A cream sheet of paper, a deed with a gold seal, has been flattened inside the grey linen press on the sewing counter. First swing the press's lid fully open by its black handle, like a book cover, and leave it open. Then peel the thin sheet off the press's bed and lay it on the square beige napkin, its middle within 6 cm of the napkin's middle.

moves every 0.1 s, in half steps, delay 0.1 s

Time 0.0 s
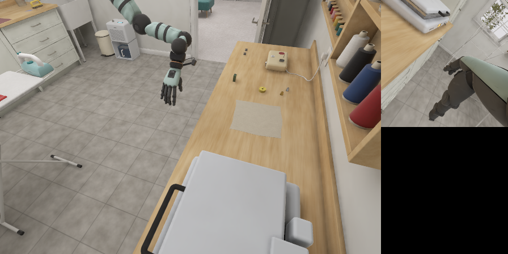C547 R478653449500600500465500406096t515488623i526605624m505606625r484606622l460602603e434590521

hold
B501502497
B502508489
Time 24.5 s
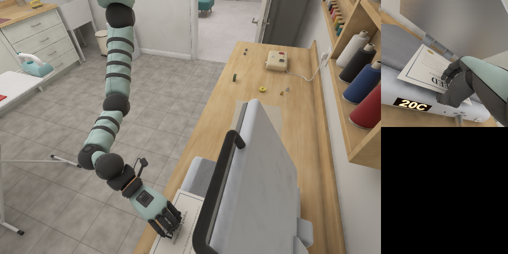C547 R481654300533592478575460447035t515522624i523573625m505572625r487571622l467571609e425622394

R503502498491500485500i500496500m500496500r500495500l501495500
R503502498491500485500t500503500i500496500m500496500r500496500l501496500
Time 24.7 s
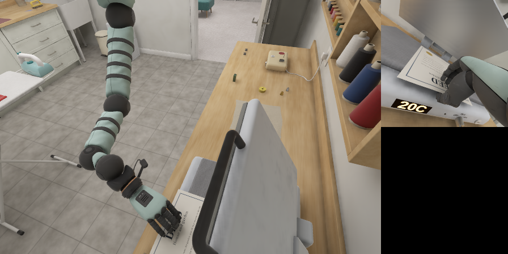C547 R481654299538589474573454449030t515524624i523570625m505569625r487568622l467569609e424624396

R502504499487500482500t500503500i500496500m500496500r500495500l501495500
R504506500484500477500i500496500m500496500r500496500
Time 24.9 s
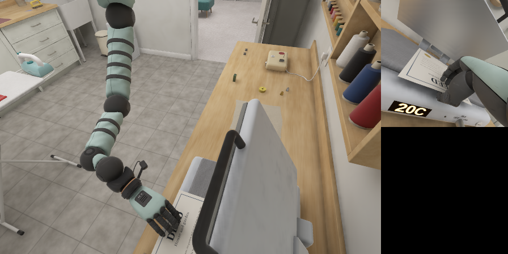C547 R481654299542586472570450450027t515525624i522568625m505567625r488566622l468567609e424625397

R502504499483500475500t500503500i500496500m500496500r500495500l501496500
R497500499484502477500t500503500i500496500m500496500r500495500l501495500
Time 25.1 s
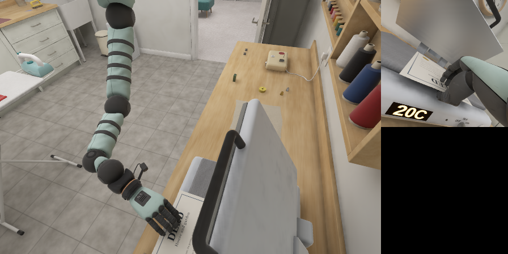C547 R482655299551579466564438454022t515527624i522565625m505564625r488563622l468564609e423627399

R494498501486502481500t500503500i500496500m500496500r500495500l501495500
R498498504487500482500t500504500i500495500m500496500r500495500l501495500
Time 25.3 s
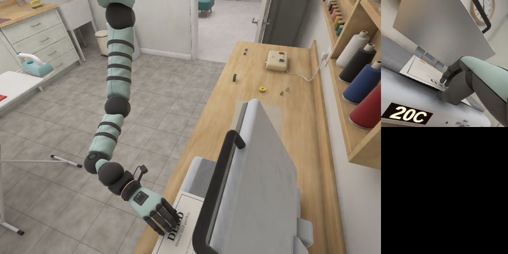C547 R482654299557572461558431458018t515529624i522563625m505561625r488560622l469561609e422629400

R499498503489500486500t500504500i500495500m500496500r500495500l501495500
R498496501491500489500t500504500i500495500m500496500r500495500l501494500
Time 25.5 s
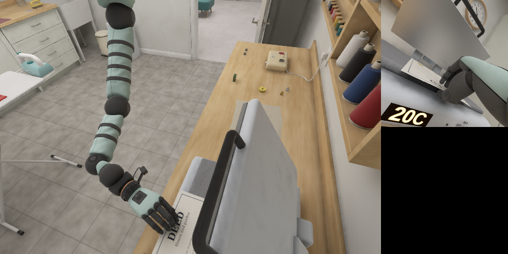C547 R482654299562566457554425461013t515531624i522560625m505559625r488557622l470558609e421630401

R498494501495500491500t500504500i500495500m500496500r500495500l501494500
R500494500497500495500t500504500i500495500m500495500r500495500l501494500
